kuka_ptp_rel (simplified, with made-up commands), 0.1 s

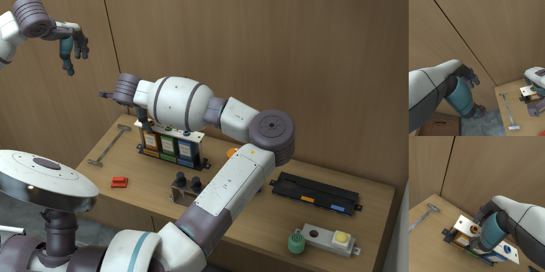R joints -41 147 88 111 66 -92 89, 754 -33 135, -2 -2 -100, 97 -23 -1, 37, tips 22 28 153, 34 85 154, 9 85 155. L joints 154 48 -82 103 84 -92 55, 741 178 375, 0 0 -100, -100 0 0, 64, tips 21 -16 153, 34 -100 155, 9 -100 155. Torso joints 276. Camera -487 -535 1301, 70 19 -68, 20 -98 -7

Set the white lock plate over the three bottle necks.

R: PTP_REL {A1 -0.52, A2 0.02, A3 0.15, A4 -0.08, A5 -0.42, A6 -0.02, A7 -0.06}
R: GRIP(22.4)
L: PTP_REL {A1 -0.07, A2 0.01, A3 -0.04, A4 0.01, A5 -0.04, A6 0.06, A7 0.01}
L: GRIP(64.3)
